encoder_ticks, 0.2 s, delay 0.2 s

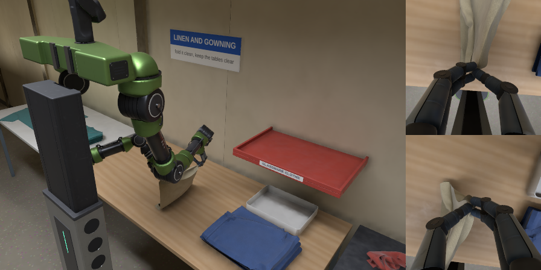R joints -14 17 84 36 -88 83, 603 -34 226, 29 0 -96, 30 -95 9, 0, tips 0 -11 144, 12 3 146, -12 1 146. L joints -30 -20 123 28 -71 111, 362 29 227, 30 0 -95, -1 -100 -1, 0, tips 0 7 143, 12 -2 145, -12 -3 145. Torso joints 803. Base. Camera -524 -1007 1107, 69 58 -43, 65 -76 1
1888,2246,3000,2456,1042,2993,0,0,-11,144,12,3,146,-12,1,146,1710,1815,3452,2370,1245,3309,0,0,7,143,12,-2,145,-12,-3,145,803,0,0,2048

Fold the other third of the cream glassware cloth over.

1906,2172,3144,2449,1113,3013,0,0,14,130,12,-16,135,-12,-18,134,1755,1785,3521,2364,1250,3198,0,0,-16,129,12,17,135,-12,14,135,803,0,0,2048
